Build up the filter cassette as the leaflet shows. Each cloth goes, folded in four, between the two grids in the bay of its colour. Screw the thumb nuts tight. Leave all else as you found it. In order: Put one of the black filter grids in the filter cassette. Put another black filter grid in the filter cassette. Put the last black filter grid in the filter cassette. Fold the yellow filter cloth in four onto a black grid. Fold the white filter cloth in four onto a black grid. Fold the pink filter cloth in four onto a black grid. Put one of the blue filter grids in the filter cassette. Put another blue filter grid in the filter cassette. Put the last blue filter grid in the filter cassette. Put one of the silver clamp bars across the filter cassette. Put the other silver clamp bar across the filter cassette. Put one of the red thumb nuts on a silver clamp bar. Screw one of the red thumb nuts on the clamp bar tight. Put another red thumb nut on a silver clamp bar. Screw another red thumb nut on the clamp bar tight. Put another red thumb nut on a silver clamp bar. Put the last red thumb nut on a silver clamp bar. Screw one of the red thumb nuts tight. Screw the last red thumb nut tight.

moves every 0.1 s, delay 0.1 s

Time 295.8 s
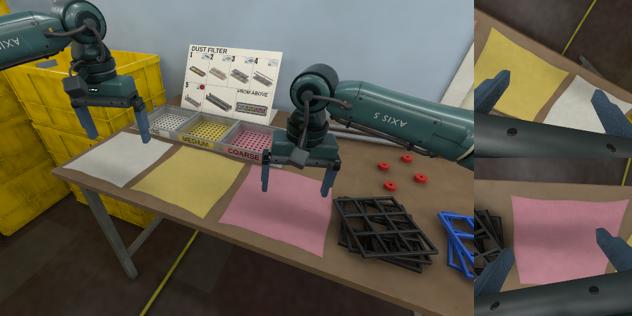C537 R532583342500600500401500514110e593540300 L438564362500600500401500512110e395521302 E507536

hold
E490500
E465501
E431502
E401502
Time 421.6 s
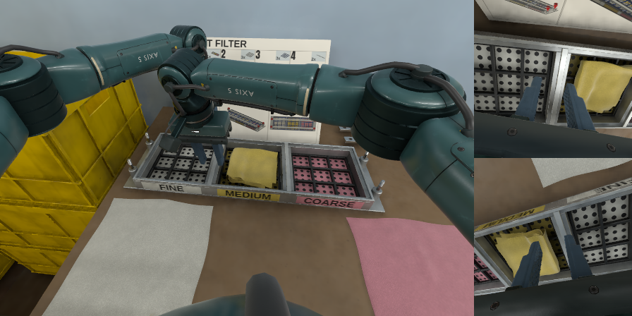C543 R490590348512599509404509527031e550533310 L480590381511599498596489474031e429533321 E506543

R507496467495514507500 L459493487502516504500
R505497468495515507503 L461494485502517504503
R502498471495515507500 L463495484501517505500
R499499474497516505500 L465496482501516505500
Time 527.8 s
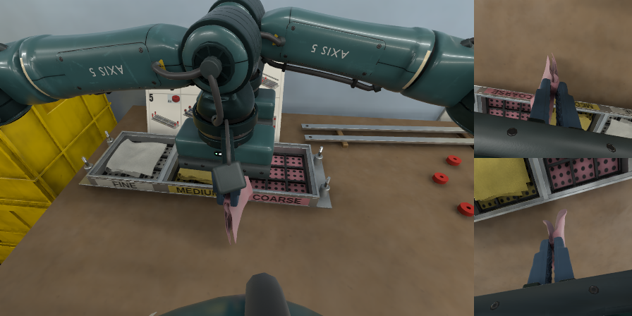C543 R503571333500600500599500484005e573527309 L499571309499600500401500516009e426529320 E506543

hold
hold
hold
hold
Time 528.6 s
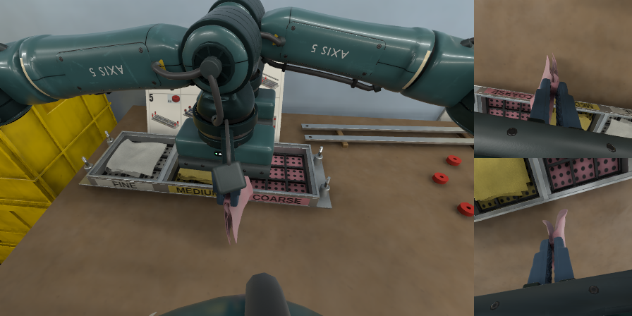C543 R503571333500600500599500484005e572527309 L499571309499600500401500516009e425529320 E506543

R497500506500500501500 L497499506
R495499509500499502500 L496500509501500502500
R494499513500499504500 L494500513502500503500e497488497
R493499515501500504500 L493499516503499504500e497481496
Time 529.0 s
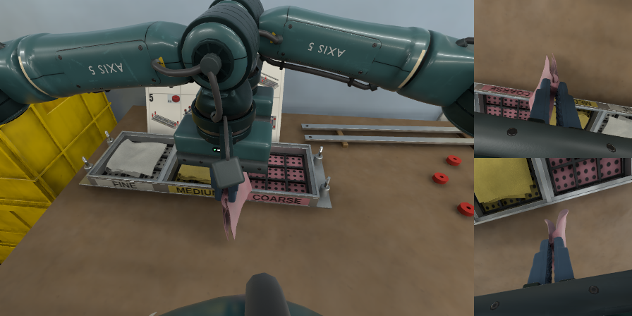C543 R501570336498600500599502485005e571527309 L497571312497600501401497515009e425527320 E506543

R493499516501500504500 L494499517503499504500e497486497
R492499517501499504500 L494499517502499504500
R493500517500499504500 L494500517503500504500
R493500517501500504500 L494500518503500504500
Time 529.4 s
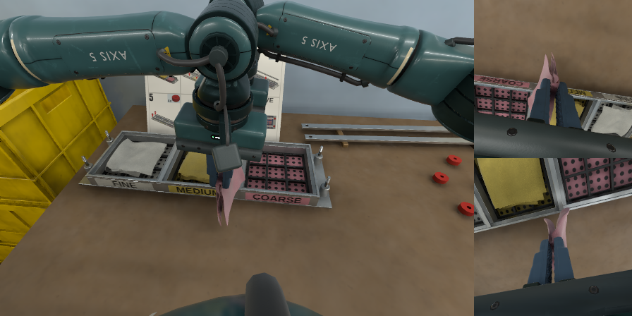C543 R498570343492600501599508485005e568528310 L494571320491600505401491513009e424523319 E506543

R494500517501500504500 L495500517503499504500e501492499
R495499517501499504500 L496499518503499503500e502485497
R496499517501499505500 L497499518503499503500e503487498
R496500517501500505500 L497499517502499504500
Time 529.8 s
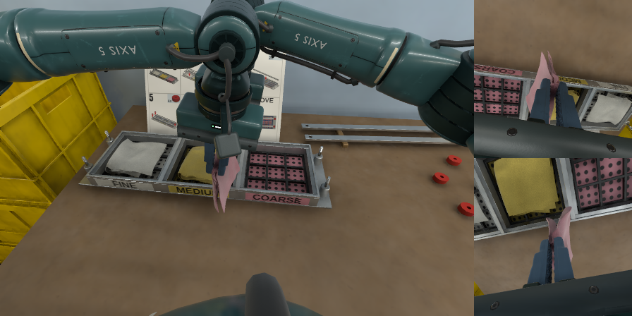C543 R496570349487599502598513486005e566529310 L492571326487599509402486512009e425520318 E506543

R497500518501500504500 L497500517502499504500
R498501517501499504500 L498500517503500504500
R499500517501500504500 L499500518503500503500
R500501518501500503500 L500501519502500503500
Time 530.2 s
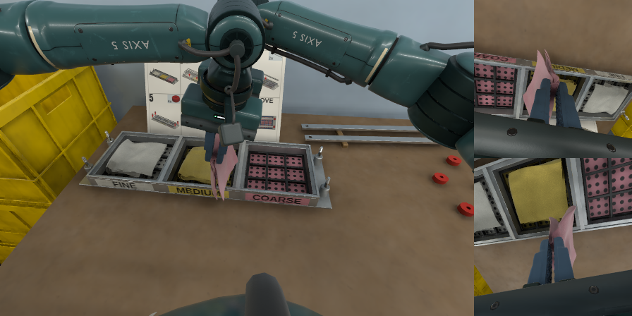C543 R495570357480598503597520487005e564530310 L491571335480597512403479511009e428518319 E506543

R500501520500500503500 L500502520502499503500
R500502520500500503500 L500502520502500503500e509494500
R500503520501500503500 L500503520502500503500e510490499
R500503520501500503500 L501503519502500503500e510491499
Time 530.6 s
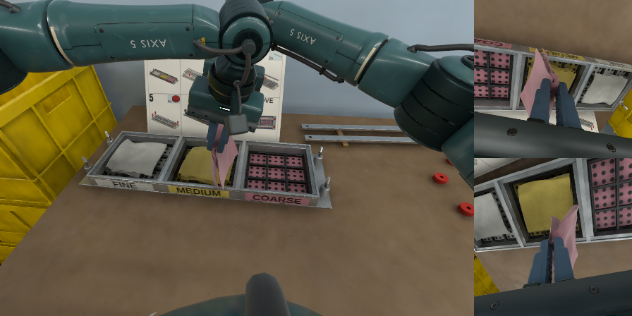C543 R495570365476597503596524487005e559531311 L491571343476596515404475510009e431516319 E506543

R500504519501500503500 L501504518502499503500
R500505517501500503500 L500504518502499503500
R500505515501500503500 L500505515502500503500
R500505514501500503500 L501505513502500503500
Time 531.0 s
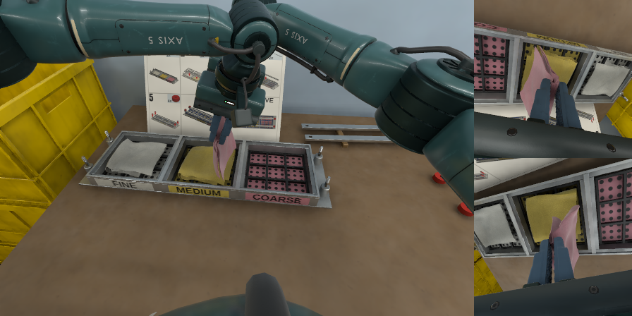C543 R495572373472596504595529488005e553532310 L491573351471594517405470508009e436516319 E506543

R502507511501501503500 L503507510
R504509508 L504509509501500501500
R508512507500500502500 L508512506501500501500
R511513506 L512513504502500501500
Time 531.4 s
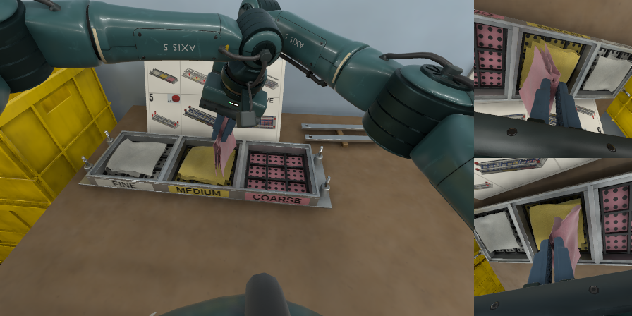C543 R497575377468595505594532487005e552534310 L493576355469593519406467507009e440518320 E506543

R514512503500500502500 L514512502502500501500
R514510500 L514510500501500501500
R515508499 L514509499500500501500
R516508498500500501500 L515508498500500501500
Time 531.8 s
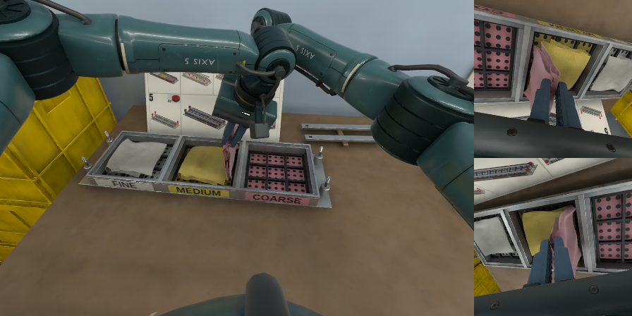C543 R502580378466594505593534488005e559537311 L498581355467592520406465506009e446521321 E506543

R516506498 L516506498500500501500
R517505498500500501500 L517506498
R516505498 L516506498
R516506498 L516506498
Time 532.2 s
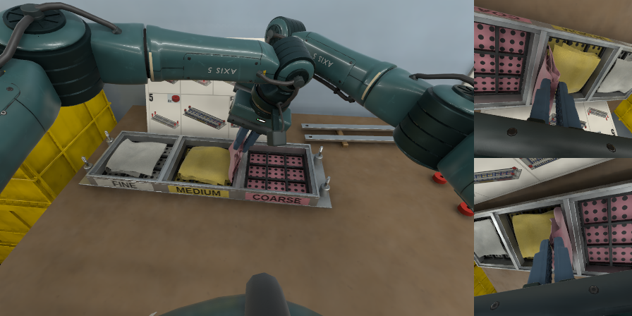C543 R509583377465594505593535488005e567540310 L505584355466592520407464506009e454523321 E506543

R516505498 L516504498
R516504498 L516504498
R514504498 L514504498
R511503498 L511503498
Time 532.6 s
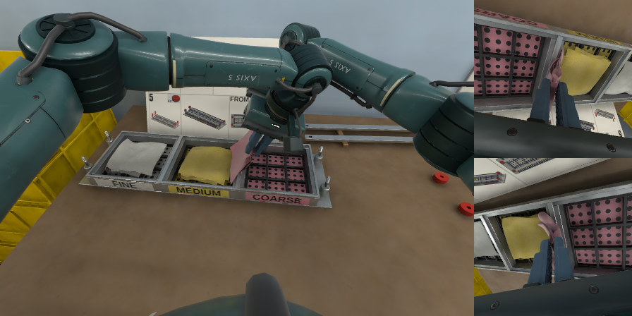C543 R516585376465594505593535488005e573541309 L512586354466592520407464506009e460524320 E506543

R508502499 L507502499
R504501500 L505501499
R502500500
R501500500
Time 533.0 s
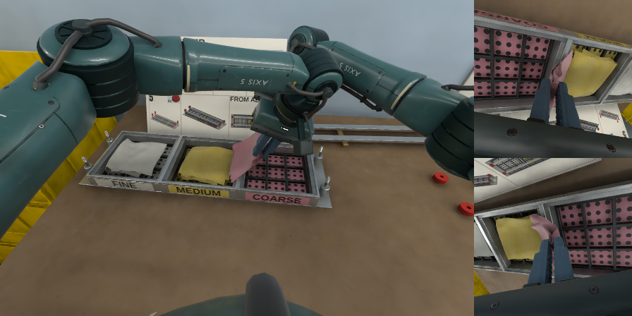C543 R518585376465594505593535488005e575542309 L515587353466592520407464506009e462525320 E506543

hold
hold
R501500500
R502500500 L502500500
R504500499 L504500500
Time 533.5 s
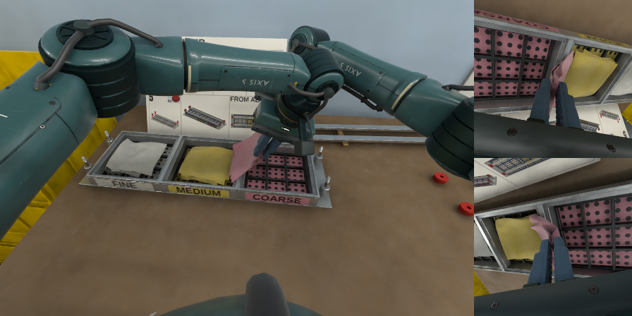C543 R519585376465594505593535488005e576542309 L515587353466592520407464506009e462525320 E506543

R505501499 L505500499
R505501499 L506501499
R505501499 L506501499
R506501499 L506501499
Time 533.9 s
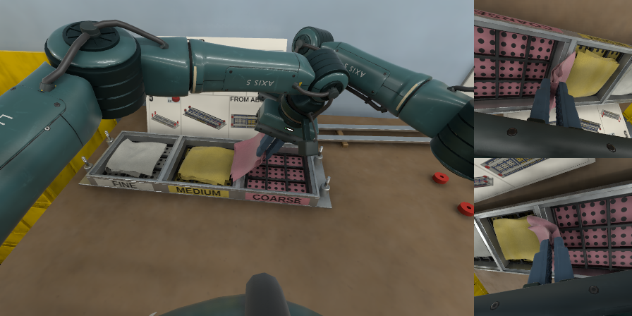C543 R521586375465594505593535488005e578542308 L517587353466592520407464506009e465526319 E506543

R506501499 L506501498
R506501499 L506501498
R506501499 L505501499
R506501499 L505502499
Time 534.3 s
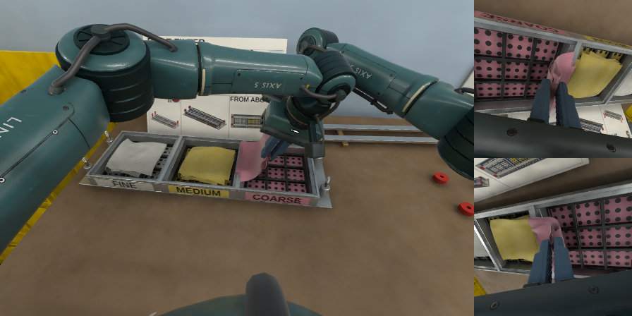C543 R523586375465594505593535488005e580542308 L519587352466592520407464506009e467526319 E506543

R505501499 L506502499
R505502499500500499500 L506502499
R506502499 L506502499500500499500
R506502499 L505502499
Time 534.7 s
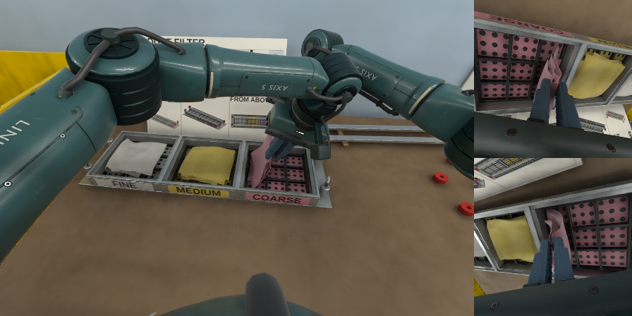C543 R526587374466594505593535488005e582543307 L522588352466592520407464506009e469527318 E506543

R506502499 L506502499
R505502499 L506502499
R505502499 L505503499
R505503499 L505502499
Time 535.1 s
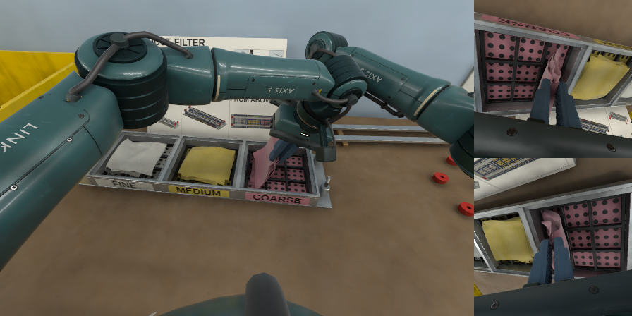C543 R528588374466594505593535488005e584543306 L524589352467592520406465506009e472528318 E506543

R506503499 L505502499
R506503499 L506502499
R505503500 L505503500
R505503500500500499500 L505503499500500499500
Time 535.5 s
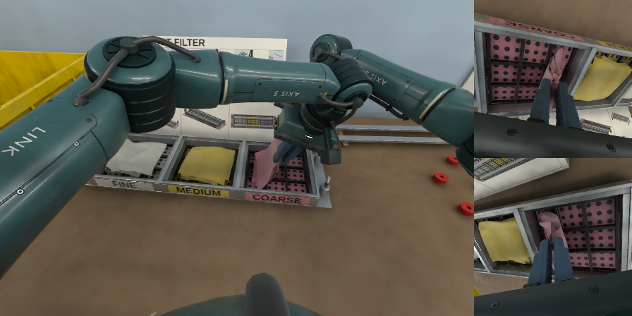C543 R530589373466594505593535488005e585544306 L526590351467592520406465506009e474529317 E506543

R505503499 L505503499
R505503499 L505503499
R505503499 L505504499
R505503500 L505504499
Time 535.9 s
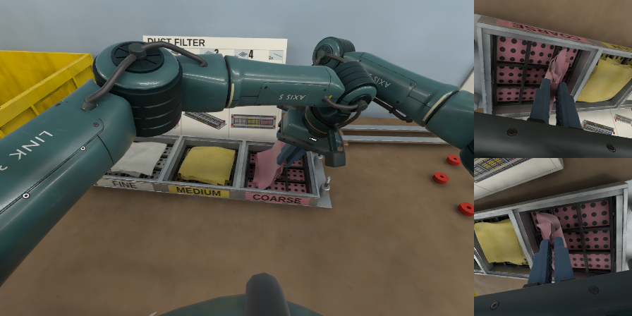C543 R532590373467594505593534488005e587545305 L528591351468592520406466506009e476530316 E506543

R505503500 L505504499
R505504500 L505504500
R504504499500500499500 L504504500500500499500
R504504499 L504504499
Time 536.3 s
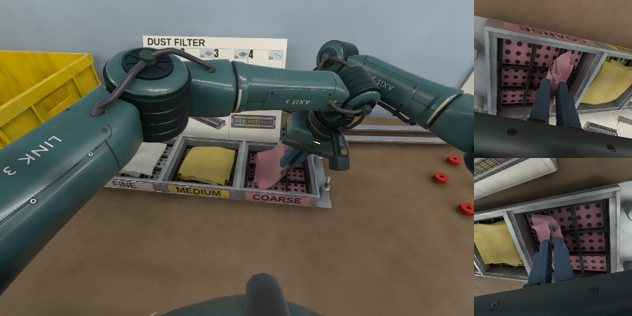C543 R534592373467594505593534488005e588545305 L530593351468592520406466506009e478531315 E506543

R504504499 L504504499
R504505500 L504505499
R503505500 L504505500
R503505500500500499500 L503505500500500499500
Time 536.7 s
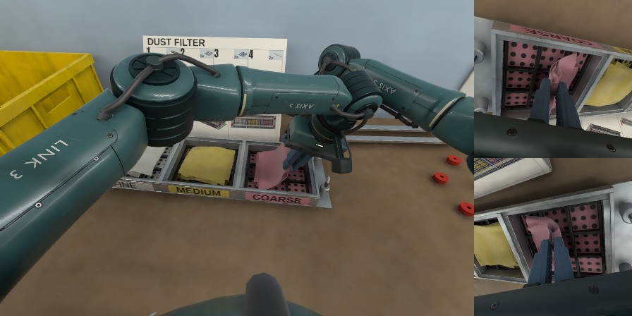C543 R536593373467594505594533488005e589546304 L532595350469593520406467506009e479532315 E506543

R504505499 L503504500
R504505499 L503504500
R504505500 L504505499
R503505500 L504506499
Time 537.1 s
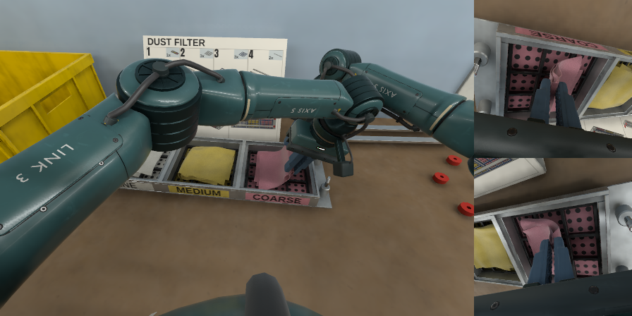C543 R538595372468595504594532488005e590547304 L533597350469593520406467506009e481534314 E506543

R503505500 L503505499500501499500
R503505500500500499500 L503505500
R503505500 L503505500
R503505499 L503505499
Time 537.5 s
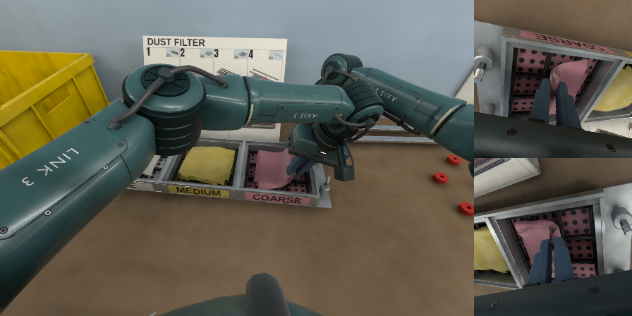C543 R539598372469595504594531488005e590548303 L535599350470593520405468507009e482535314 E506543

R503505499500500499500 L503505500500500499500
R503505500 L503505500
R503505500 L503505500499500499500
R504506500500500499500 L504505499
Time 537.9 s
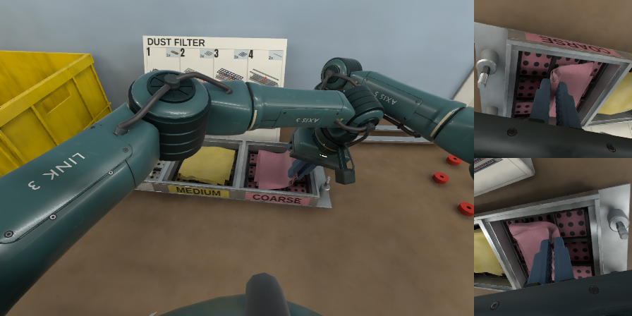C543 R540600372470595504594530488005e591549303 L536601350471594520405469507009e483537313 E506543

R503506500 L504506499500500499500
R503505499500500499500 L503506499500501498500
R503505499500501498500 L502505500
R503505500 L502505500500500499500
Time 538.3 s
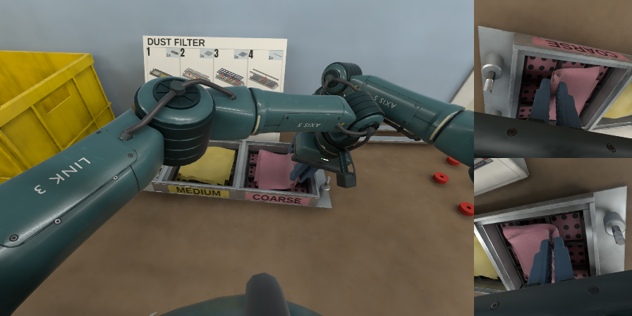C543 R542602372471596504595529488005e591549303 L537604350473594520405471508009e483538313 E506543

R502506500499500499500 L503505499500500499500
R503506500 L503506499
R503505500500500499500 L503506500500500498500
R503505500500500498500 L503506500
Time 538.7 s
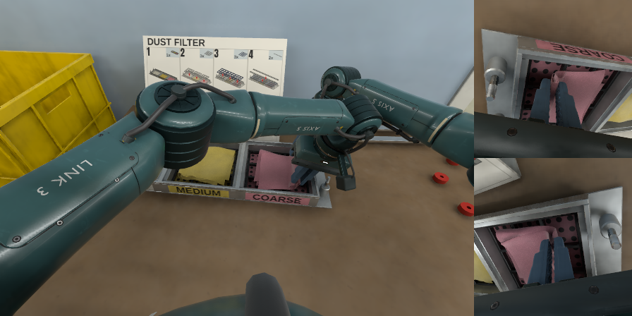C543 R543604372473596503595527487005e591550303 L538606349474595520404472508009e484539313 E506543

R502505499 L502505500
R501504499500500499500 L502504500500501499500
R502503500 L501502500
L500501500
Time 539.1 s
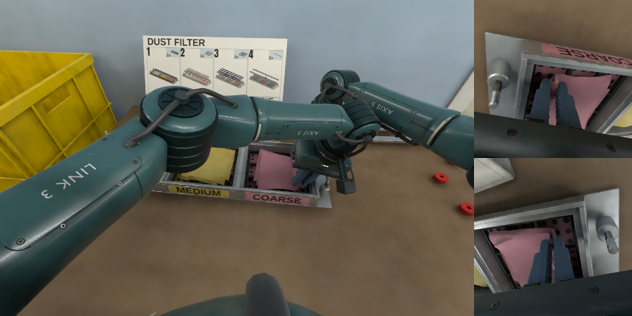C543 R543606372475597504596525487005e591550303 L539608350476595520404474508009e484540313 E506543

hold
hold
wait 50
R500500500500500500503 L500500500499500500507
hold
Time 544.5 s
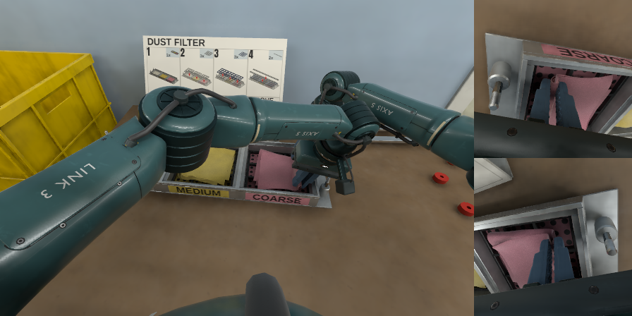C543 R544606372475597504596525487005e591550303 L539608350476595520404474509010e484540313 E506543

R500500500500500500509 L500500500500500500510
R500499500 L500500500500500500504
R500499500500500500507 L500499500
R502496500 L502496500
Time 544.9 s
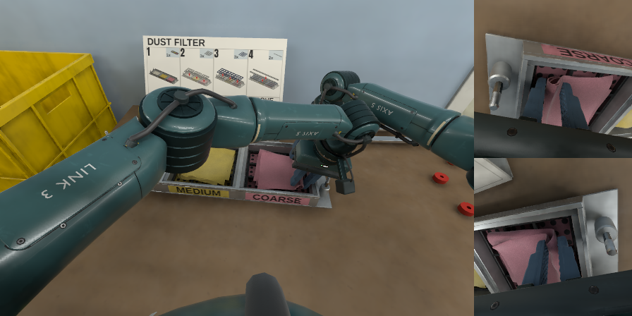C543 R544606372475597504596525487019e591550303 L539608350476595519404474509015e484540313 E506543

R503494500 L503493499500500500508
R503491500500500499500 L503491499500500499500
R501489500500500498500 L502489499500500498505
R500488500500500498500 L501488500500500498500
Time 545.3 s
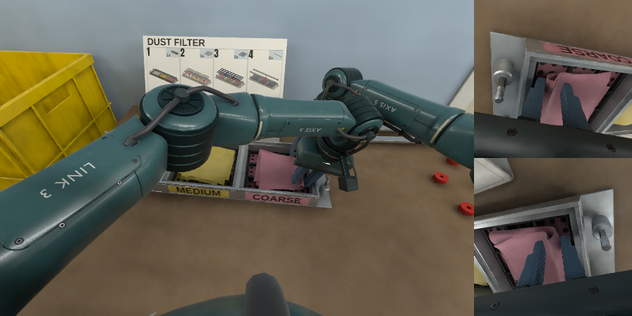C543 R545603372476597504596525487021e591548303 L540605349477595519404475509024e484538313 E506543

R500489500500500498503 L500489500500500498500
R501489500500500497500 L500489500500500498500
R501489501499500497500 L500489500500501497500
R500489501499500497500 L500489499500501497500
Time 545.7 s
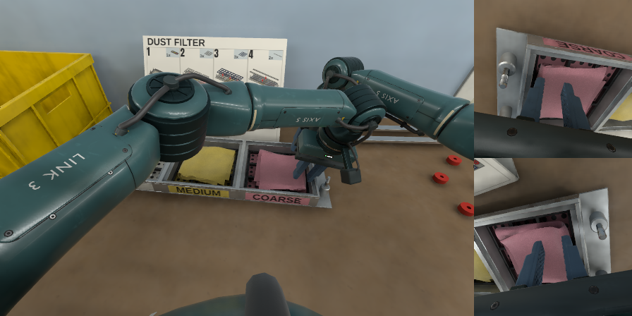C543 R545598372479598504597521487024e590546304 L541600349480596519403478509024e481535314 E506543

R499489501500500497503 L499489499499500497504
R497489501500500497500 L498489499499500497500
R497490502499500497500 L497489499500501497500
R497490503499500497500 L496490499500501497500
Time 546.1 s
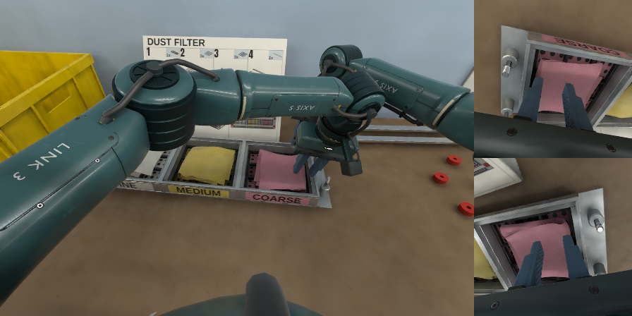C543 R544594372483598503598517487027e589543305 L540596349484597519402482510028e478533315 E506543

R496490502500500497500 L496490499499500497500
R496491502500500497500 L496491498499500498500
R497493502500500498503 L496493499500500498503
R498495502500500498500 L497496499
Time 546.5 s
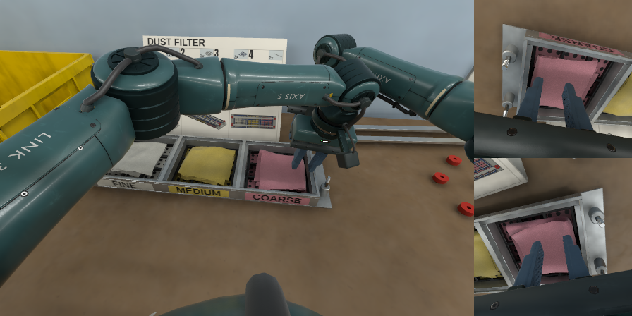C543 R543590373487599502598513486027e585540306 L538592348488598518402486511028e472530318 E506543

R499497501 L498497500500500499500
hold
R500500500
hold
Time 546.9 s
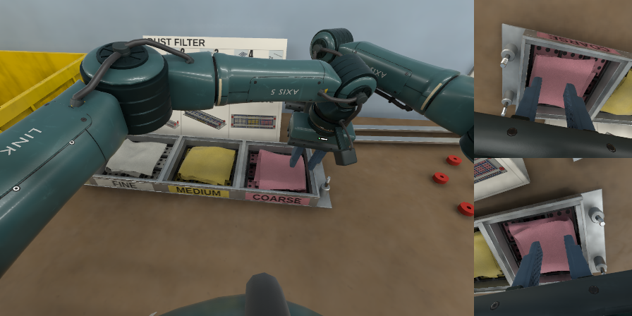C543 R542589374489599502598511486030e584539307 L538590348490598518401488510031e471530318 E506543

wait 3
R503499498500498500500 L498500499
R507498496500496499503 L496499498499500500500
R514496493500494498500 L493497498498500499500
R520494490500491497504 L489496497498499499504
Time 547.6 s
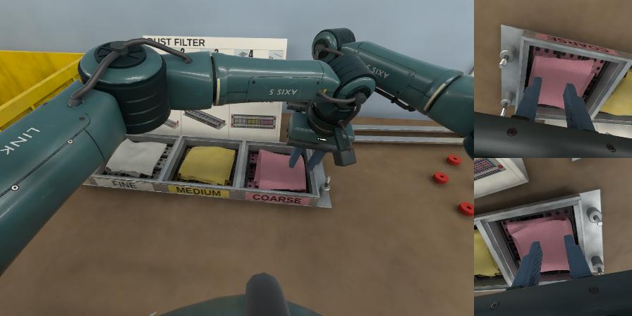C543 R544588372490599502599511490033e587539306 L537590348490598518401488511031e469529319 E506543

R528492485500487497500 L485496495498499498500
R534490482500484496504 L483495493497499498503
R538490480500483496500 L481494492496499498500
R539492479500483496504 L480494492496498498503
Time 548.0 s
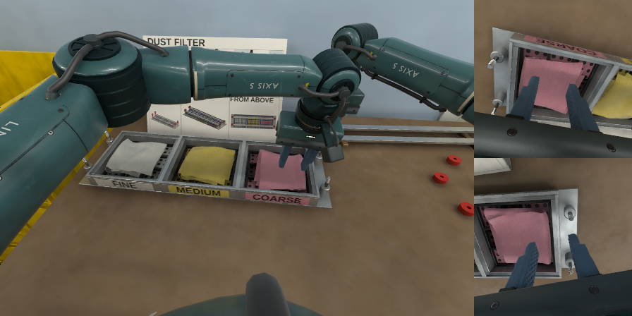C543 R556585366495600501599505510042e598537300 L530588345493599514401491510038e460528321 E506543

R540495478500483496500 L480495493496498498500
R539497479500483496503 L481495492496499498503
R539498478500483497500 L481496492496499499500
R540499478500484499504 L480496492497499499503
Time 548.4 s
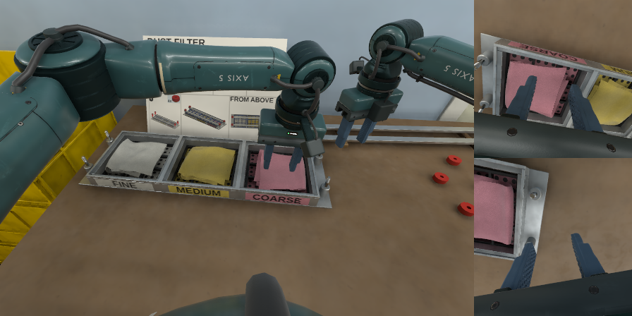C543 R573583356500600500594500534049e611536290 L522586342495600508400495508044e450527322 E506543

R541500478500485500500 L480497492497499498500
R541501477499485500503 L481497492496499498503
R541501476499485500500 L481498491496498498500
R541501476499485500504 L481499491496498498503
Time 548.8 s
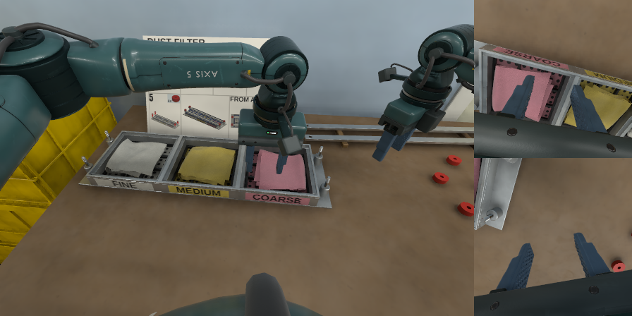C543 R590583347500600500584499554056e622537277 L514585339498600503400498507050e440528322 E506543

R541501476500485500500 L480499491
R541501476500485500503 L480500492498499500503
R542502476500485500500 L480500492499498500500
R542502476499485499504 L480500492500497500504
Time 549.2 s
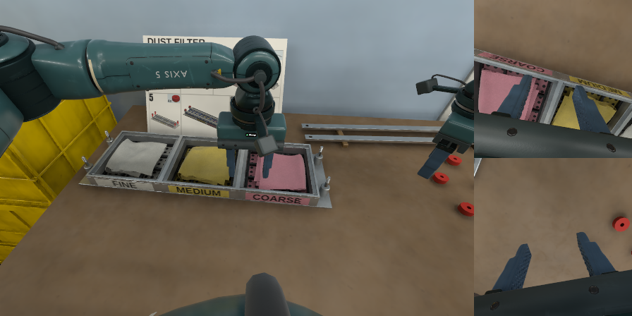C543 R607583336500600501570499571063e630538263 L505585335500600500400500504056e431528321 E506543

R542502476499485499500 L480500491
R541502476500485500503 L481500491500498500503
R541502475500485500500 L481500492500498500500
R541502475499485500500 L480499492500498501503
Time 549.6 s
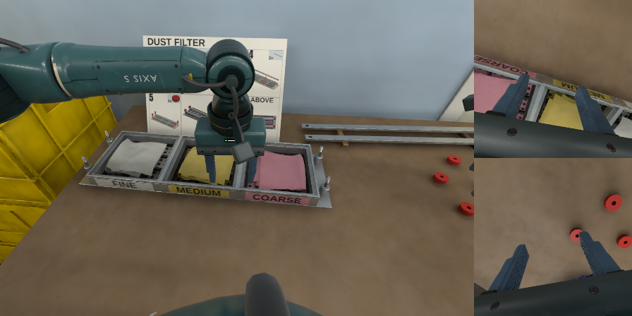C543 R624584326500600501553499585070e634538250 L497585331500600500400500501063e422528319 E506543

R540503476499485499500 L480500491499498501500
R540504476500486499504 L480500491499498500504
R540504475500487500500 L480500491500497500500e479497491
R540505474500487500500 L481500491500497500503
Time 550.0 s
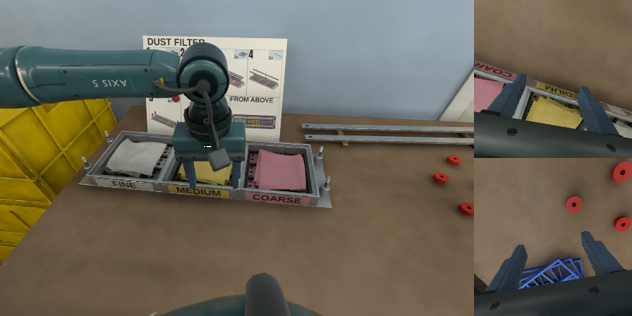C543 R641586315501600500534499594074e636538239 L489585328500600500400500498070e413528316 E506543

R540507474500487500500 L481500490
R540507475500487500505 L480500490500498501503
R539507475499487499500 L480500490500498501500
R539509474499487499500 L481500490500498500504
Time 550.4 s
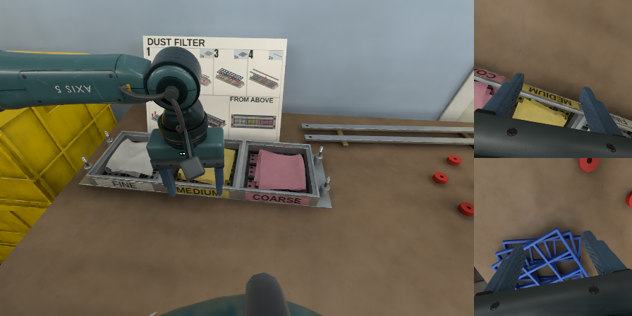C543 R658589304500600501515499599079e636538232 L481584324500600500400500495076e406528312 E506543

R538509475500487500500 L481500490500498500500
R537508476500487500503 L482500491500498500500
R531508479500489499500 L484500492499498500500
R525507483500492499500 L487500494
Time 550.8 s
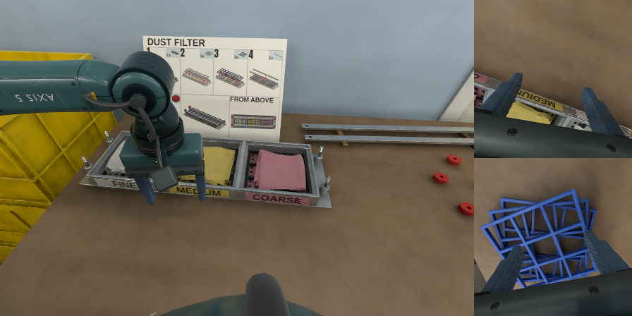C543 R672592295500600500499500600082e636538229 L474584320500600501400500492080e400528308 E506543

R517504488500494500500 L491500495500499501500
R511502494500496500500 L495500497500499501503
R505501498
L499500500500500500500
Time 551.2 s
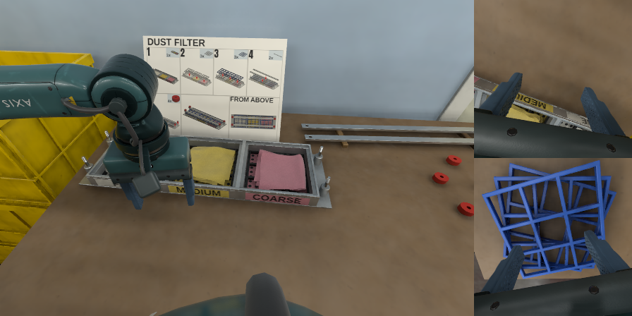C543 R680594289500600501489499599082e636538228 L469584318499600500400499490083e396529305 E506543

hold
hold
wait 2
R500501500
R500503500
